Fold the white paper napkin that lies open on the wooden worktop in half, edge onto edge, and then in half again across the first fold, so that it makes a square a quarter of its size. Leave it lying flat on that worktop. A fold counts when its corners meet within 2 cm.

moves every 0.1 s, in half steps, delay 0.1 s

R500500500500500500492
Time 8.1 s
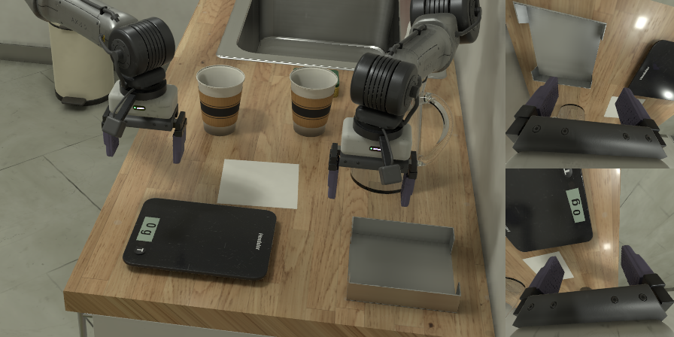C534 R466681528500600500401500513094e412627589 L549679501500600500401500514094e585638574

R513502507
R532504518500498500476
R561510533
R582514544500496500475
R597518553
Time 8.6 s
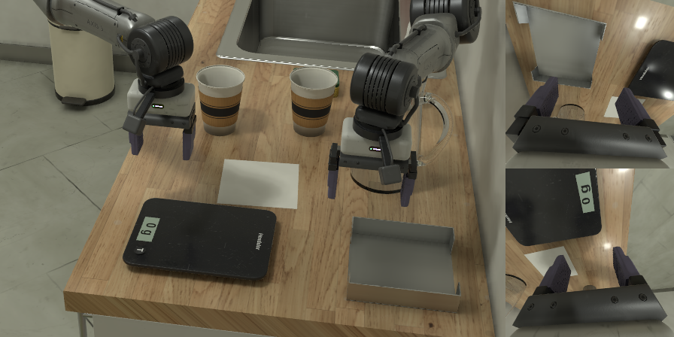C534 R474683533500600500401500512066e415629590 L549679501500600500401500514094e585638574

R600520553500496500486
R598526554500496500500
R597532553500496500500
R592544549500496500500
R585556544500496500500e564520509
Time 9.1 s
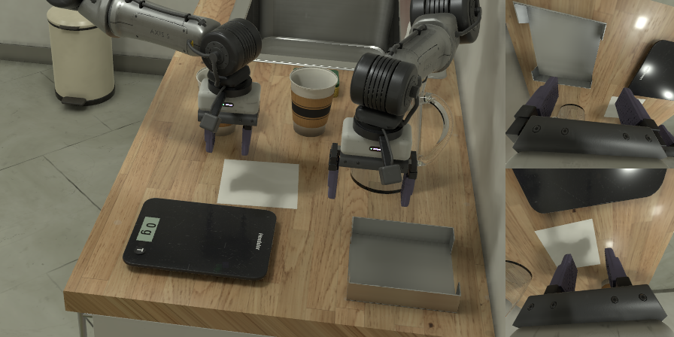C534 R500690546500600500400500509048e432637593 L549679501500600500401500514094e585638574

R561556533
R531546519
R509530505
R500516500
R500506500
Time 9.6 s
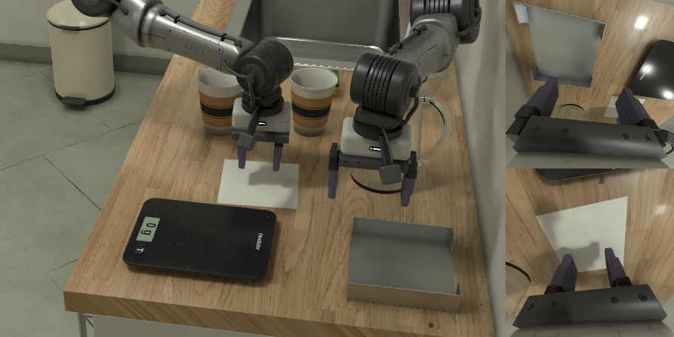C534 R511701552500600500400500507048e443641595 L549679501500600500401500514094e585638574

hold
hold
R500502500
R500514500
R503526500
R504530502
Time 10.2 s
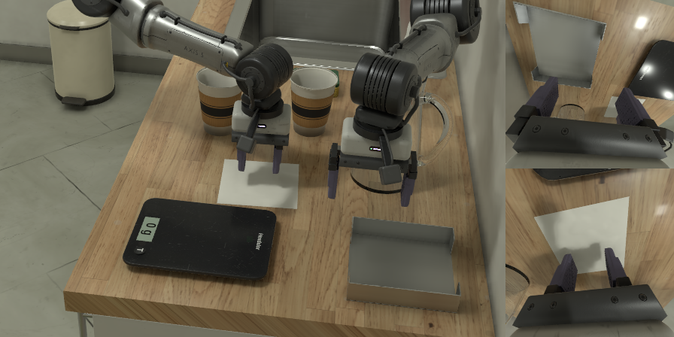C534 R511703552500600500400500507048e444641596 L549679501500600500401500514094e585638574

R501528502
R500522500
R500518500
hold
hold
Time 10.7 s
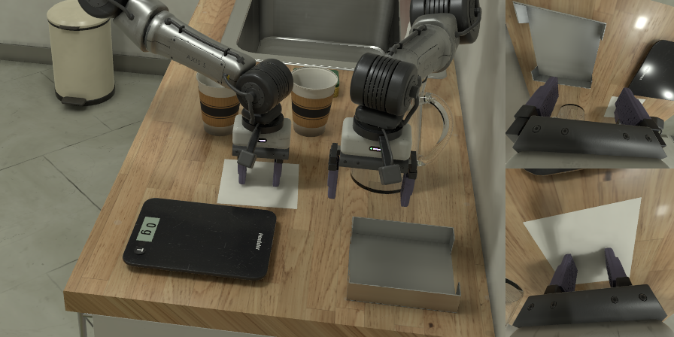C534 R512710552500600500400500507048e446642596 L549679501500600500401500514094e585638574

hold
R499504498
R500506500
hold
hold
R500504500500500500490
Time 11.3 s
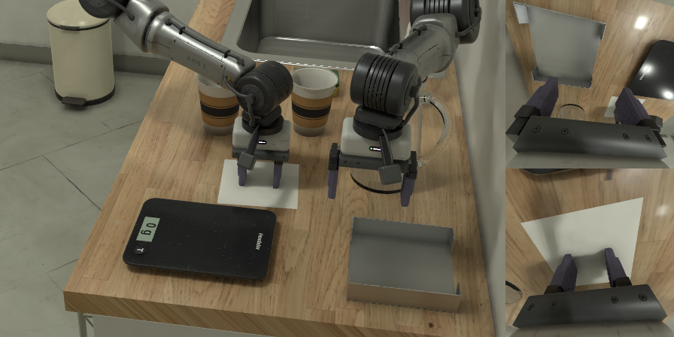C534 R512710552500600500400500507048e446642596 L549679501500600500401500514094e585638574

R500504500500500500490
R500502500500500500490
hold
R498502501500500500503
hold
R498502501500500500490
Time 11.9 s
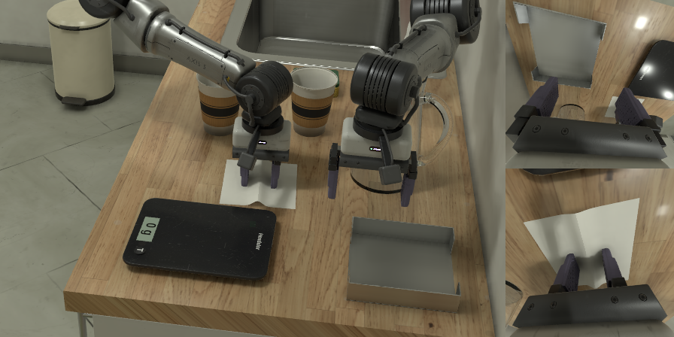C534 R512710552500600500400500507041e446642596 L549679501500600500401500514094e585639574

R498502501500500500490
R498502501500500500490
R500502500500500500490
hold
hold
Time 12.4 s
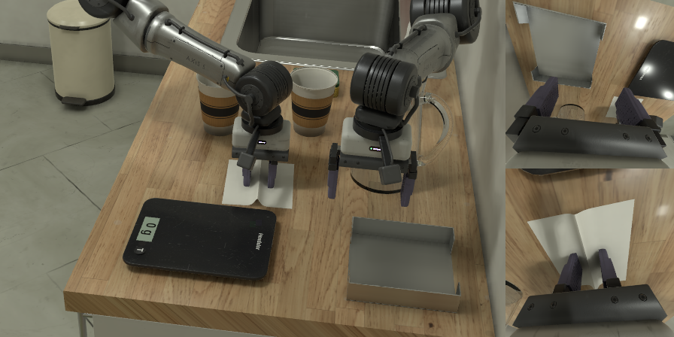C534 R512710552500600500400500507030e446642596 L549679501500600500401500514094e585638574

R498500501500500500490
R498498501500500500490
R500494500500500500492
R502492499
R502492499500500500496
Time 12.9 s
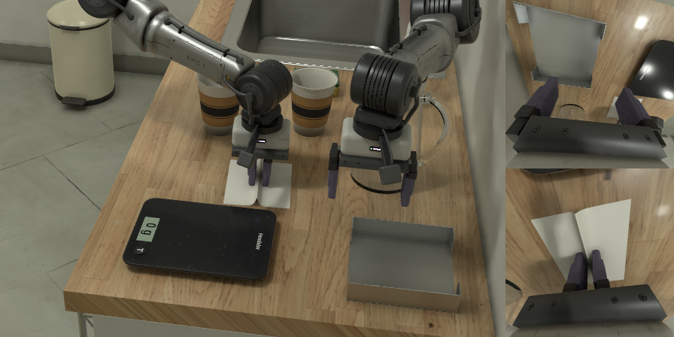C534 R512709552500600500400500507012e446642596 L549679501500600500401500514094e585639574

R500494500
R500496500500500500495
hold
hold
hold
R500490500
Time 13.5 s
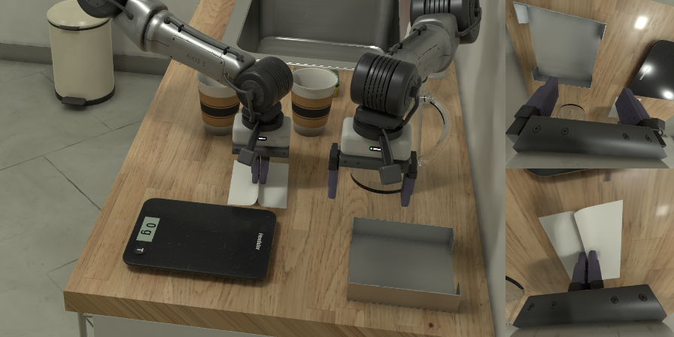C534 R512708552500600500400500507002e446642596 L549678501500600500401500514094e585638574

R500472500
R498456501
R500448500e484494490
R503452500501500494500
R506462498499500483500
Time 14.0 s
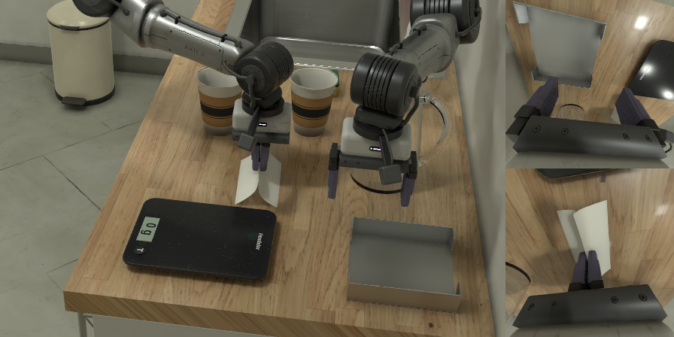C534 R512700553500600500400500507002e443641596 L549679501500600500401500514094e585638574

R510476497498502466500
R518488493495504450500
R522496492495504440500
R523500494494504435500
R523500494494504433500
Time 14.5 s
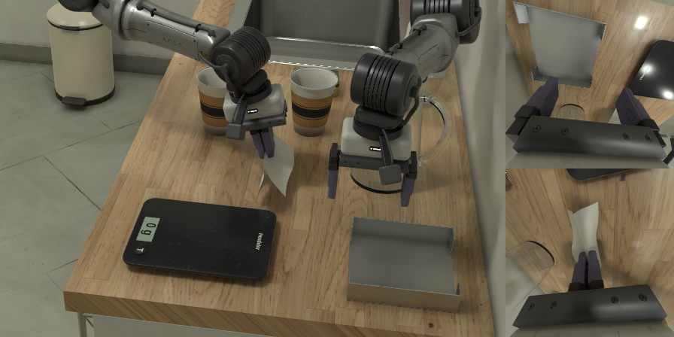C534 R515694551533594497406533509002e435641601 L549679501500600500401500514094e585638574

R523500494493504434500
R522504492494504438500
R521508494493504444500
R513510494494504461500
R505506496498504481500
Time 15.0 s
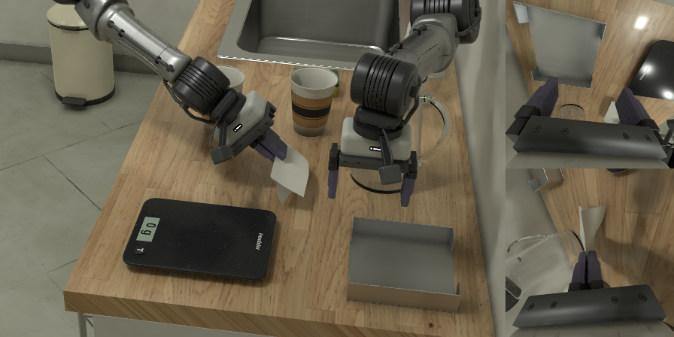C534 R521695550579561491439579508002e430641609 L549678501500600500401500514094e585638574

hold
hold
hold
hold
R484506503
R467514504
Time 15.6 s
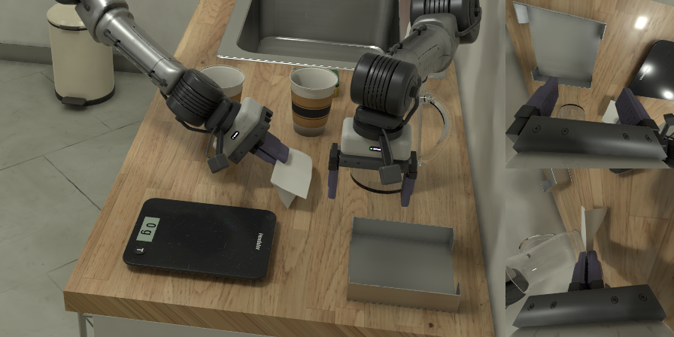C534 R522696549583555489446584508002e430642609 L549679501500600500401500514094e585638574

R452518508498500501500
R451518509500500503500
R452520508e471490506
R455522505
R460524504
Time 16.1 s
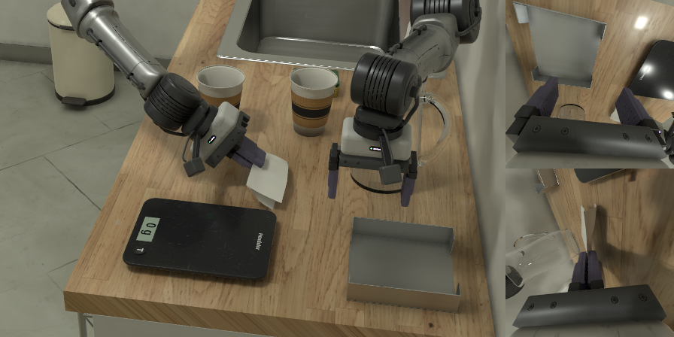C534 R511700551582556489445583508002e424640612 L549679501500600500401500514094e585638574

R469524507500500500512
R483516504
hold
hold
hold
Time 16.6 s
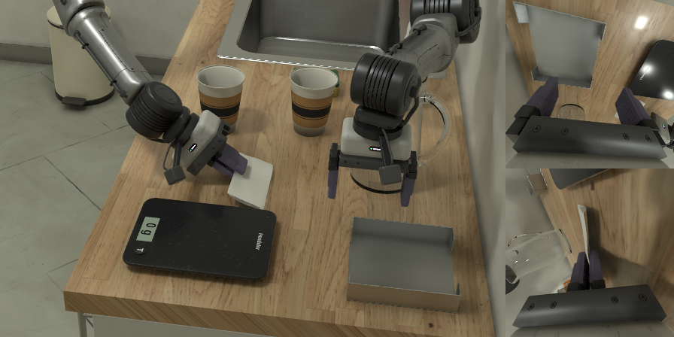C534 R504704552582556488445583508009e422640614 L549679501500600500401500514094e585638574

hold
hold
hold
R486494501501500507506
R474488503501496517512
R475484505492476525500
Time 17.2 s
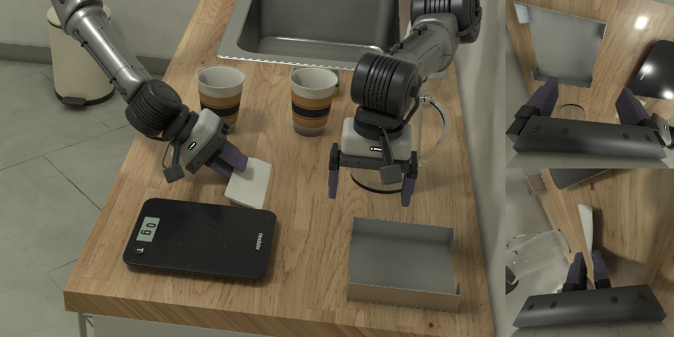C534 R503704552580559489442581508014e421639613 L550679501500600500401500514094e585638574

R488484504480454529519
R497484503477442532500
R495484504475440533515
R497486503475442533500
R500486503477442532507
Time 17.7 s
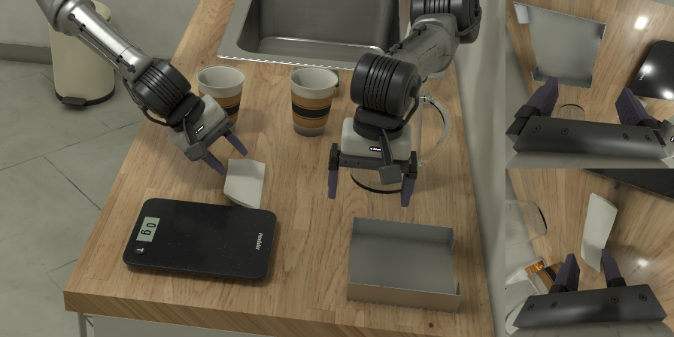C534 R500699553561579507428560465039e415634602 L549679500500600500401500514094e585638574

R504486502477440532500
R504488499477440532500
R509494498477442532500
R510500497477442532500
R512504496475442533500
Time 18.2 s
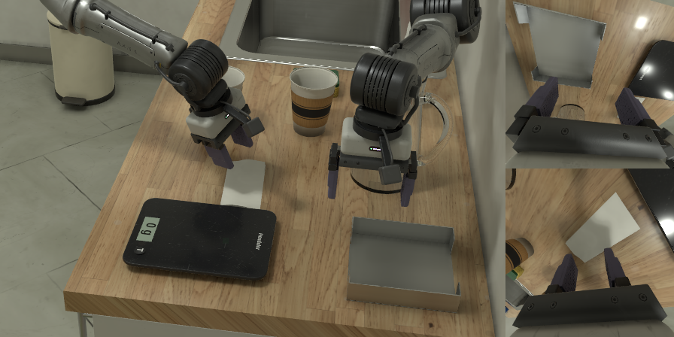C534 R501697553529595513446528420046e418630588 L549679501500600500401500514094e585638574

R509510495477444532503
R505516496479448528500
R502518496481456524500
R500512497489474514500
R500508500
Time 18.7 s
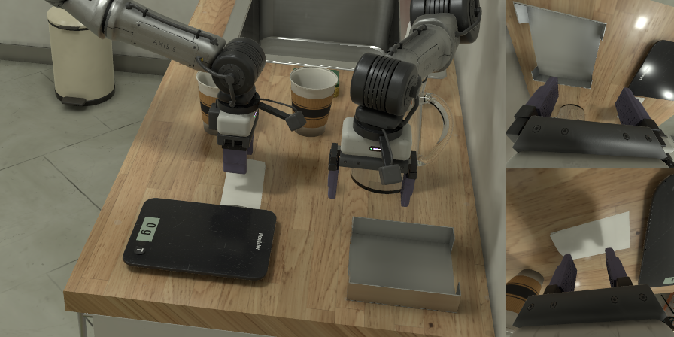C534 R502700552501600500485501401049e428628577 L549679501500600500401500514094e585638574

R498508501
R498508501500500500500
hold
hold
hold
R502510493500494500500
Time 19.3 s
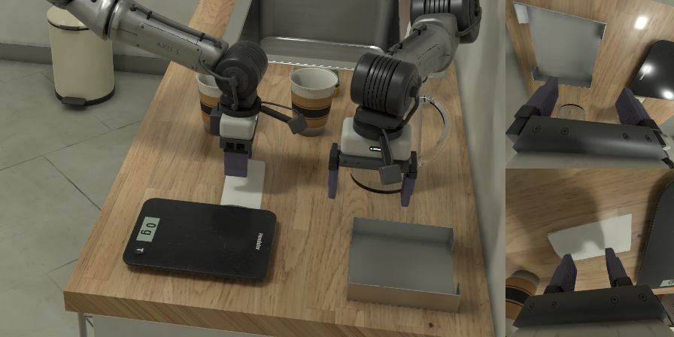C534 R502702552500600500487500401049e429628577 L549679501500600500401500514094e585638574

R500520487500488500500
R501524489e512496490
R499526496
R502524499
R500522503
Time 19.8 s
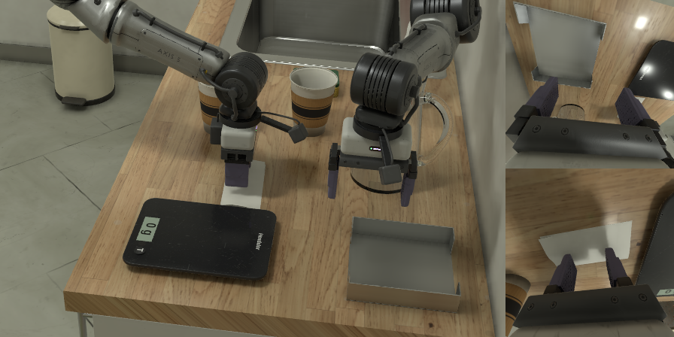C534 R502706550500600500492500400049e432628575 L549678500500600500401500514094e585638574

R500516500
R500514500
R500508500
R500506500500500500497
R500506500500500500509
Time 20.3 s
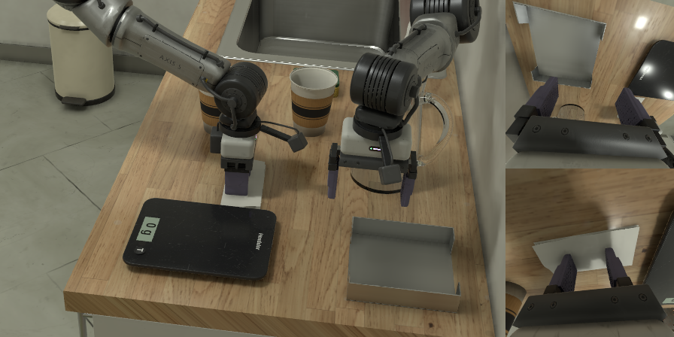C534 R502710550500600500492500400049e433629576 L549678500500600500401500514094e585638574

hold
hold
hold
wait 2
R500504503500500500490
R500504503500500500490
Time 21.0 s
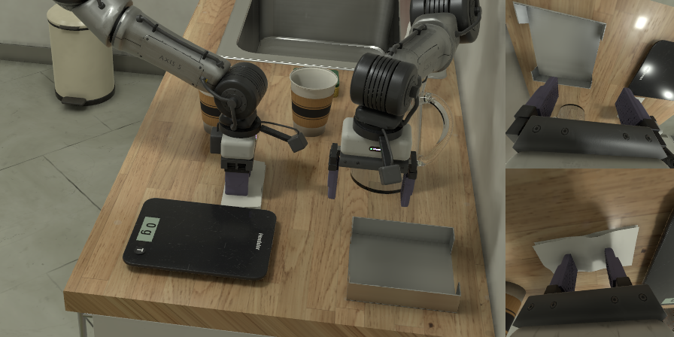C534 R502710550500600500492500400048e433629576 L549679500500600500401500514094e585638574

R500504503500500500490
R500504503501500502490
R498504501501500502493
hold
hold
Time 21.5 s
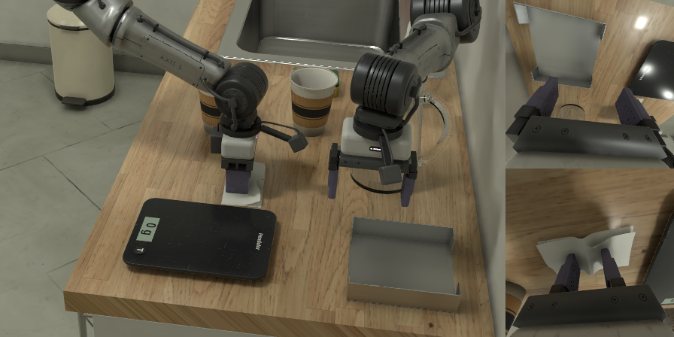C534 R503710550500600500492500400034e433629576 L549678500500600500401500514094e585638574

hold
R500504503500500500500
R500502503500500500490
R498498501
R498494501500500500490
R500494500500500500490
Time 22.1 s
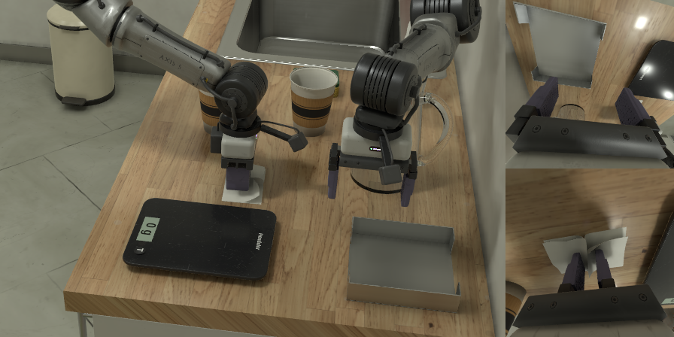C534 R502710550500600500493500400021e433629576 L549679501500600500401500514094e585638574

R500498500500500500494
hold
R500500500500500500497
hold
R500496500
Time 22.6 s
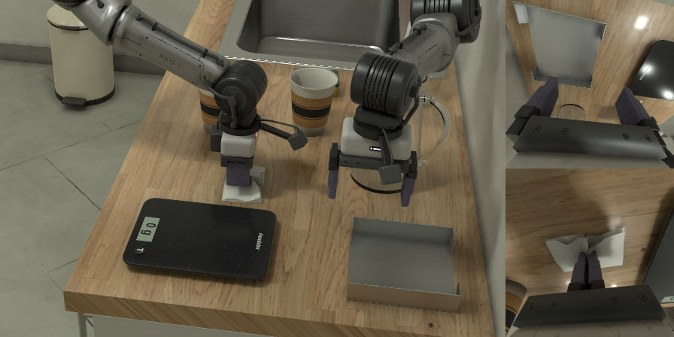C534 R502709550500600500493500400003e433629576 L549678501500600500401500514094e585638574

R500478500
R500456500
R499446498500500500509
R500446500503502500500
R506452501510512500500
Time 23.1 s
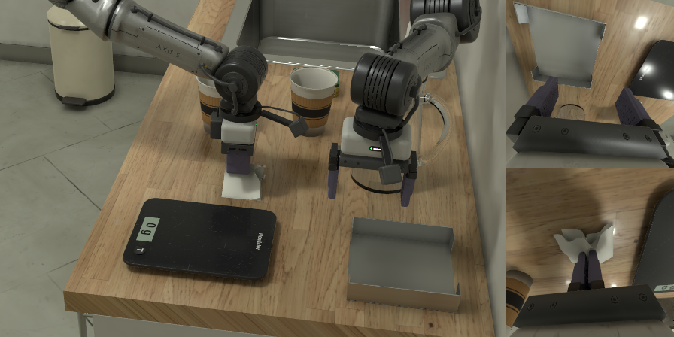C534 R502702550500600500493500400003e430627575 L549678501500600500401500514094e585638574

R510462500519524498500
R516478497531540493500
R522490498540554488500
R527498499543560483500
R527500499544562477500
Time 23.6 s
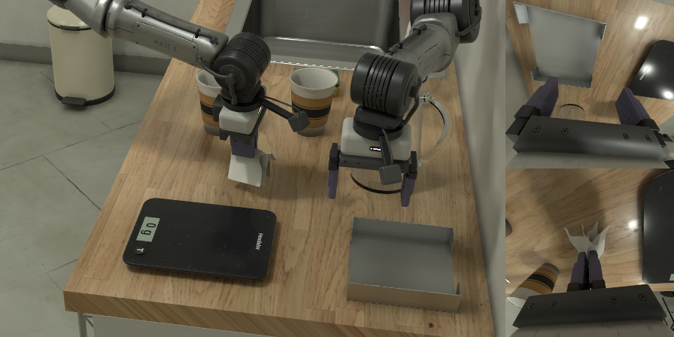C534 R505693550508598520466521408005e430627575 L549679501500600500401500514094e585638574

R524500498540562473500
R523500497534562469500
R524502498531562465500e489524547
R524502498528562462500
R524500498523560458500
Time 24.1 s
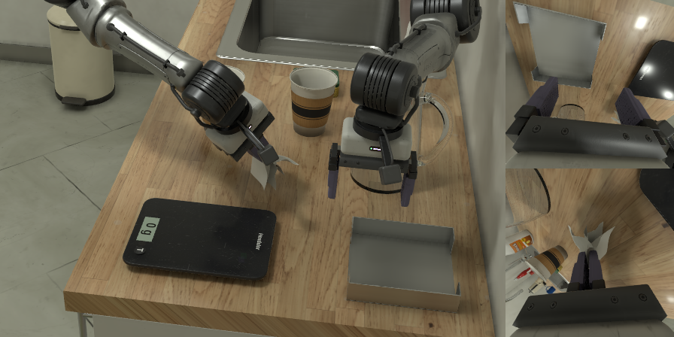C534 R512693549548580536437561452005e431633584 L549679501500600500401500514094e585638574

R526500500517560455500
R527500499513562453500
R524502498509560454500
R523508500502556458500
R520512499499548464500
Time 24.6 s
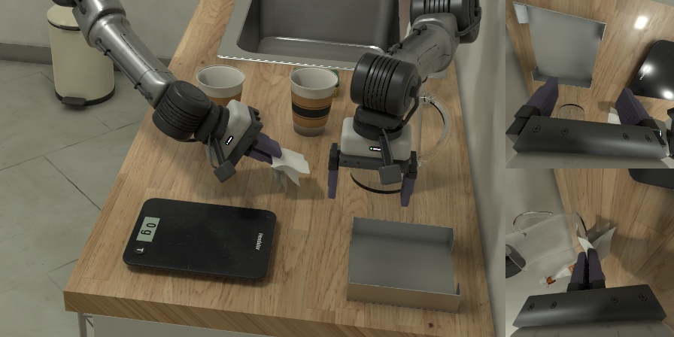C534 R519693548588546508454589496004e432641605 L549678501500600500401500514094e585638574

R513508500498530478500
hold
hold
hold
hold
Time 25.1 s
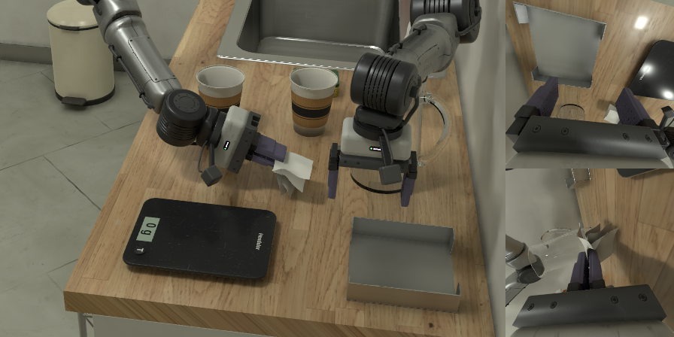C534 R521695548594531486469595504004e439645617 L549678500500600500401500514094e585638574

hold
hold
R503500500
hold
hold
hold
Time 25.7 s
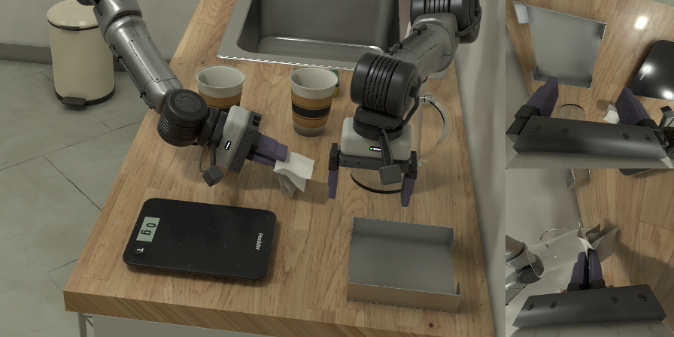C534 R522695548594531487469595504004e439645617 L549679501500600500401500514094e585638574

R481506502501500502500
R463512505501500504500
R451516506500500510500
R454518507503500516500
R457522507504500527500
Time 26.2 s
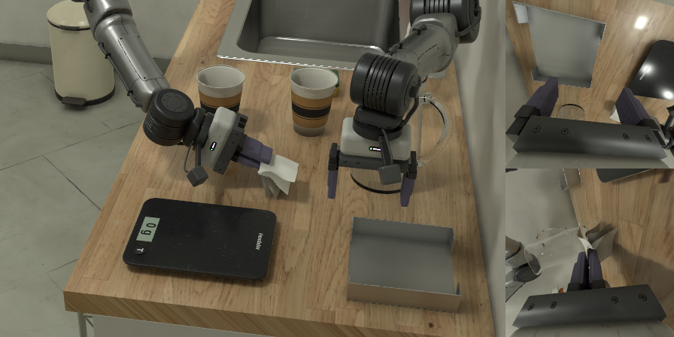C534 R514697549592536487464593505004e435644618 L549679501500600500401500514094e585638574

R455524505506500539500
R458526506509498552500
R465528505508498561500
R474528503509500565500
R478528502509502565500
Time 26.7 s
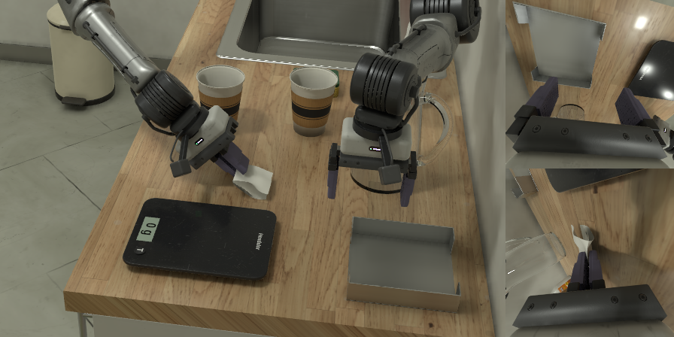C534 R504704551569572491429570509004e423640614 L549678500500600500401500514094e585638574

R484520500507502556500
R489512499504500543511
R494504499502500524500
hold
hold
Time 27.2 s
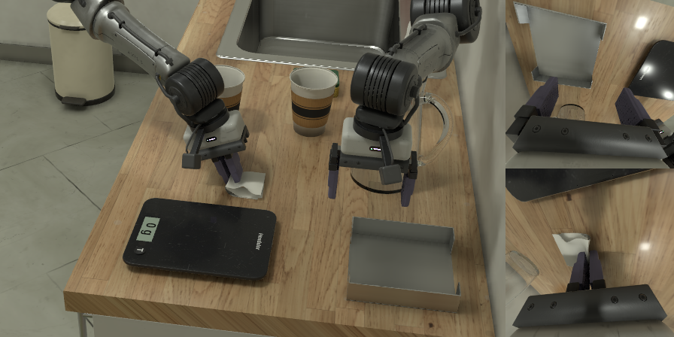C534 R501708551537593494408538512010e428641609 L549678500500600500401500514094e585638574

hold
hold
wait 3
R491490502502500506509
R484476503503500513517
R490458498503500526500
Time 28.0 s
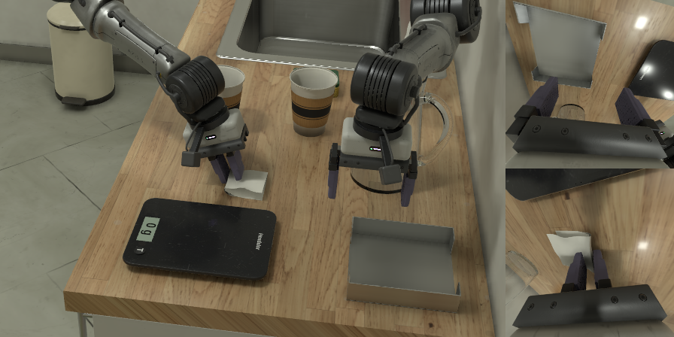C534 R500706551535594496407535513015e428641609 L549679501500600500401500514094e585638574

R506450492503500536520
R530464483506500542500
R545488479506500542500
R537506485504500527500
R516516495501500514500
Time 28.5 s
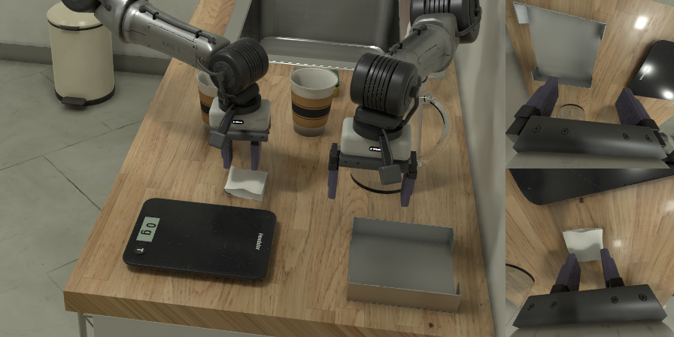C534 R505699548504600499401504513036e438641600 L550678500500600500401500514094e585638574

R498518501
R502510499
hold
hold
hold
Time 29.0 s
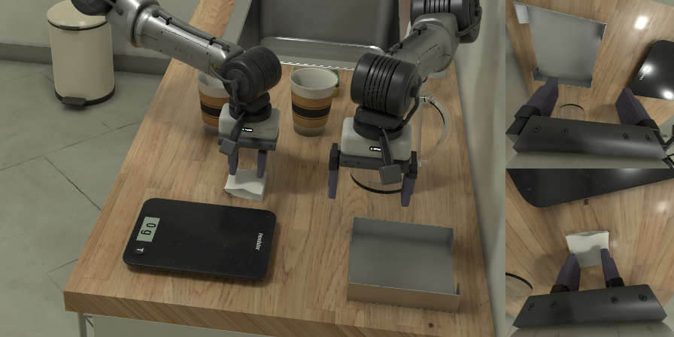C534 R506701548500600500401500514036e443641597 L549678501500600500401500514094e585638574

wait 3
R497502500
hold
R500500500
hold
R500500500
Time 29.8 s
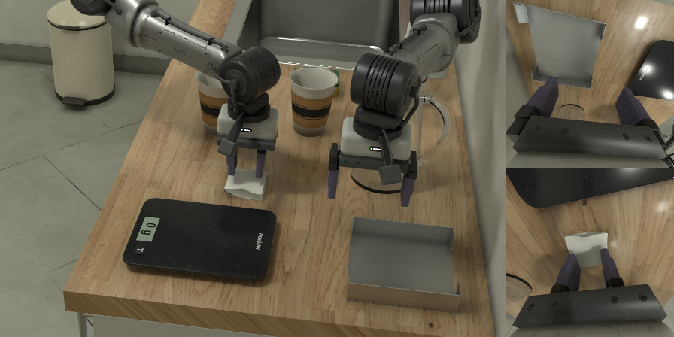C534 R506702548500600500401500514036e442641597 L549679501500600500401500514094e585638574

R492508506500498500500
R486516511500496500500
R486520511500496500500
R488518507500496500500
R488516504500496500500
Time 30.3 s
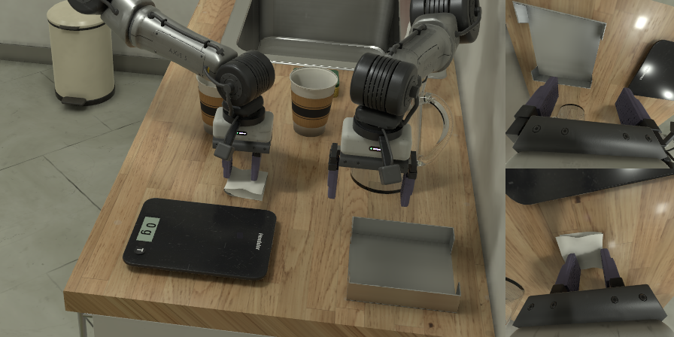C534 R504705550500600500401500511036e441641599 L549679501500600500401500514094e585638574

R490516503
R491516502500498500500
R493516501
R496514501
R498512501
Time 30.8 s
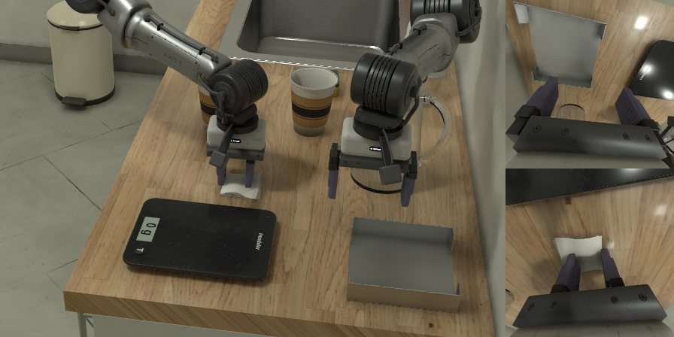C534 R501709550500600500400500509036e439641600 L549679501500600500401500514094e585638574

R500506500
hold
hold
R497488500
R495472497500500500540
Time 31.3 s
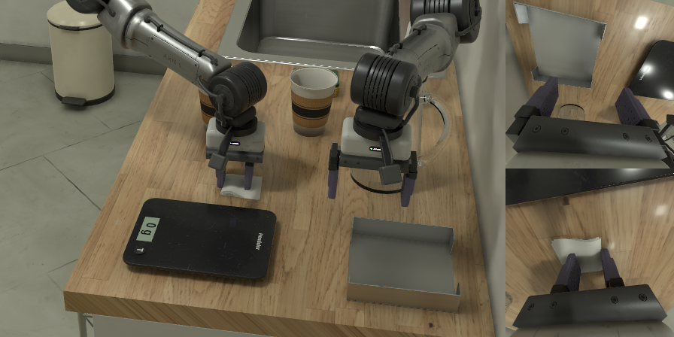C534 R501710550500600500400500509036e440642600 L549679501500600500401500514094e585638574

R480446488500500500540
R463424476500500500540
R442422467501500502540e444480479
R433432462501500502540
R425444455500500500535
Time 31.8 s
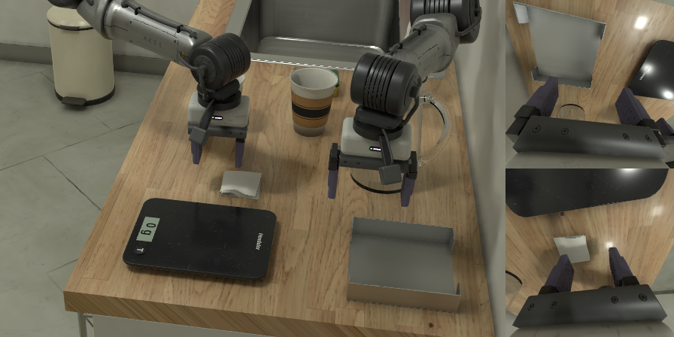C534 R492694545500600500400500509064e431639598 L549679501500600500401500514094e585638574

R425452455
R440466464
R460478476
R480490488
hold
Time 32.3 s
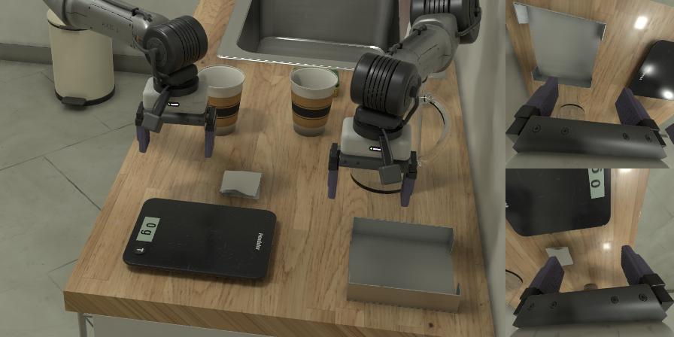C534 R477684536500600500400500509094e419633594 L549678501500600500401500514094e585638574

hold
hold
hold
hold
hold
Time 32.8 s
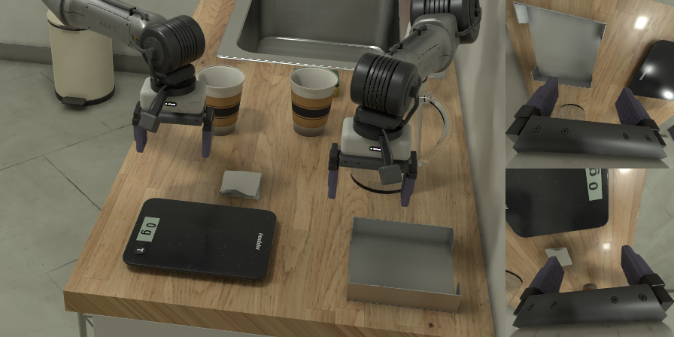C534 R476684536500600500400500509094e419633594 L549679501500600500401500514094e585638574

hold
hold
hold
hold
hold
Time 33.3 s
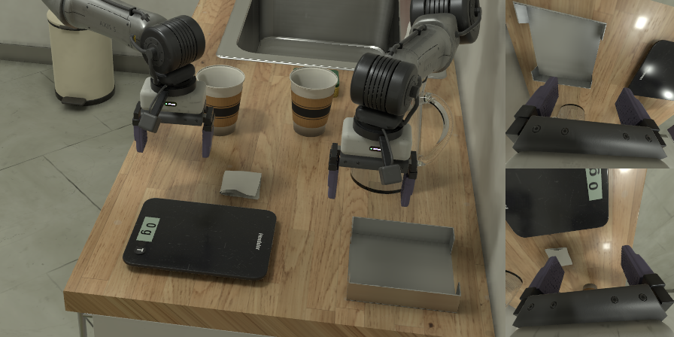C534 R476684536500600500400500509094e419633594 L549679501500600500401500514094e585638574

done
